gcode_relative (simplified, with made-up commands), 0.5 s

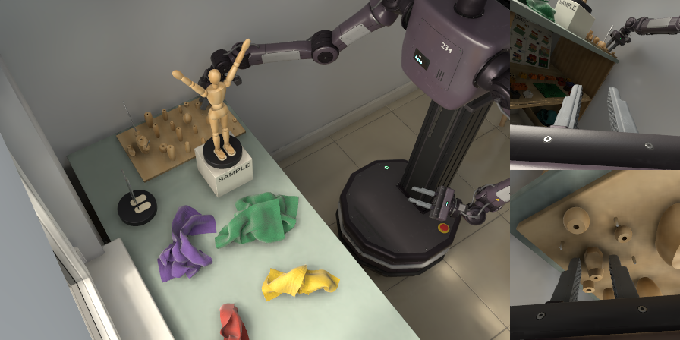R 626 -558 771, 38 -15 -91, 37 93 1, 33. L 192 150 702, 64 -76 12, -72 -54 43, 30. Base. Camera 1141 688 2207, -29 -50 -82, -85 53 -2

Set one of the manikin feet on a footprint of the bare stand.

T1 G91 G1 X0.5 Y-0.1 Z-2.1 A0.1 B0.1 C-0.5 S12.8
